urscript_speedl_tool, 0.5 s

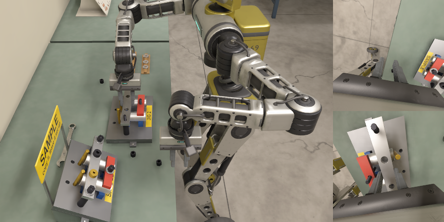R -149 832 1029, 0 100 0, -100 0 -1, 32. L 39 752 658, 0 100 0, -100 0 -2, 26. Base. Camera 924, 0 65 76, 100 0 0

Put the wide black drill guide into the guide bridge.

speedl(in_tool([0.000, 0.001, 0.003, 0.00, 0.00, 0.00]), a=5) # right
rq_move(147) # right
speedl(in_tool([0.000, 0.000, 0.000, 0.00, 0.00, 0.00]), a=5) # left
rq_move(195) # left
set_base([0.000, 0.000, 0.000])
